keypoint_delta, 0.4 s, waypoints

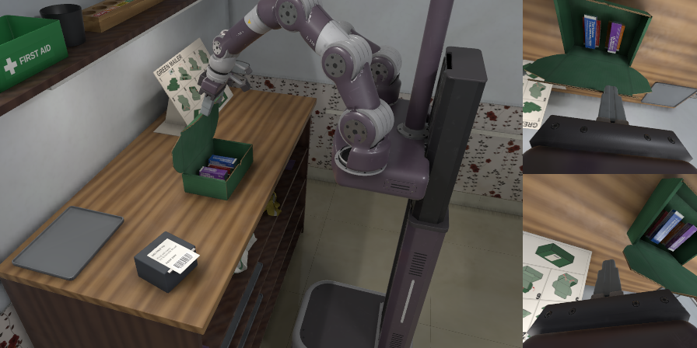R -166 717 1499, -25 96 -13, 30 -5 -95, 0. L -175 630 1243, -34 93 11, -32 0 -95, 0. Base. Camera 908, 0 57 82, 100 1 0

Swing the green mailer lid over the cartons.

R497502502499499503502499495 L506566499504502498504502498 B500500500
